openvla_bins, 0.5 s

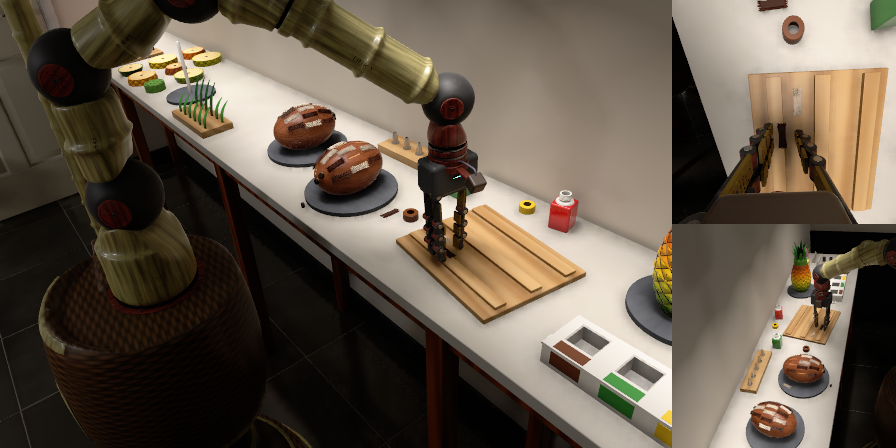R 204 34 1026, 11 82 56, 89 -33 31, 34. Base. Camera 1510, -11 -83 -55

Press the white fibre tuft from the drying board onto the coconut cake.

136 125 131 128 128 128 66 128 128 128
